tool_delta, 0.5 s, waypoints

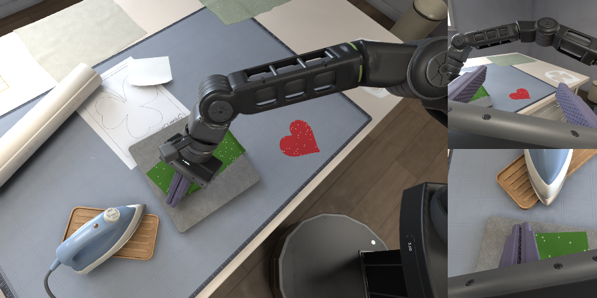R -52 596 139, -30 84 -45, -83 0 55, 1. L 280 368 -72, -4 7 100, 98 17 2, 110. Camera 637, 9 91 40, 100 -10 0

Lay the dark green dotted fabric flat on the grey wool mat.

R522489522502501497499 L500500500500500500500
